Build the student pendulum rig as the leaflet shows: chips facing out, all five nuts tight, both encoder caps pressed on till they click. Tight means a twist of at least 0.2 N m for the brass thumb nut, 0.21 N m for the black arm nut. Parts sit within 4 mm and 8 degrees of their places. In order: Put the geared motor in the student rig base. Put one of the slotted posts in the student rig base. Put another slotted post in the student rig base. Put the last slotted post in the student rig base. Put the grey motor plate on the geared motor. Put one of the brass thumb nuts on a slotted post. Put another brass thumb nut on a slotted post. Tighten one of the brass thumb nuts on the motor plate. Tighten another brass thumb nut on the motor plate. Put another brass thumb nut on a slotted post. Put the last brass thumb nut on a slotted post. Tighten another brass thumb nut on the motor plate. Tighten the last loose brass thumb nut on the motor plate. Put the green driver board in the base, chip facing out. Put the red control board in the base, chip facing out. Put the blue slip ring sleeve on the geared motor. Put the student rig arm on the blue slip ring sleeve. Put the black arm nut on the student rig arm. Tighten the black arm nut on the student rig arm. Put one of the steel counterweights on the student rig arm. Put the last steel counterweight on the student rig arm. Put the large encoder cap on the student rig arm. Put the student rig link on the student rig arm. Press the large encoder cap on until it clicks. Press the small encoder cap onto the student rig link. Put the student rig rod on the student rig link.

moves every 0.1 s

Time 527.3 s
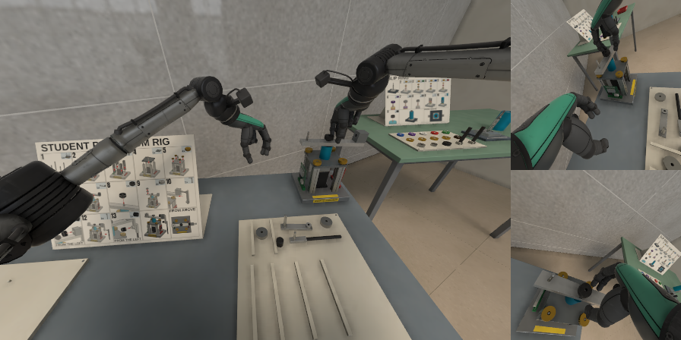C535 R563555376500600500519500598035t515522624i523572625m506572625r490540566l478539559e586507271 L500564358513598486431499428047t515484624i523422625m507422625r490460566l479461560e419542291 E506521

R470500504
R476499497m500501500
R491498498
hold
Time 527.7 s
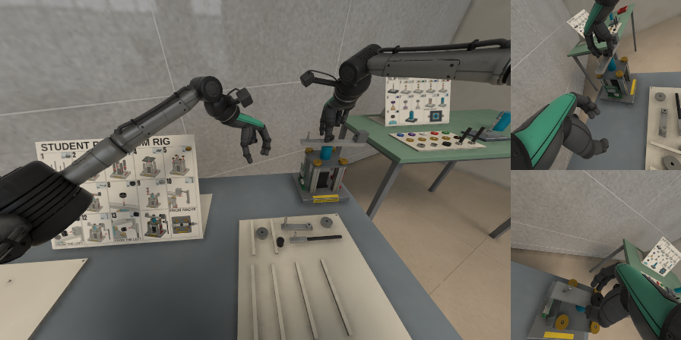C535 R555555376501600500519499598035t515522624i523572625m506572625r490540566l478539559e582507273 L500564358513598486431499428047t515484624i523422625m507422625r490460566l479461560e420542291 E506521

hold
hold
hold
R499500499
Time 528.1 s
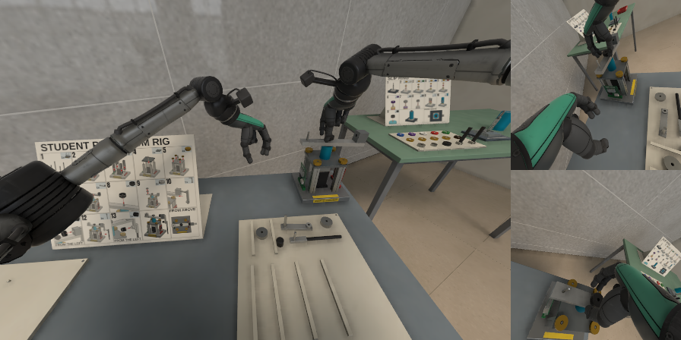C535 R555555376500600500519500598035t515522624i523572625m506572625r490540566l478539559e582507273 L500564358513598486431499428047t515484624i523422625m507422625r490460566l479461560e419542291 E506521

R499500500
hold
hold
hold
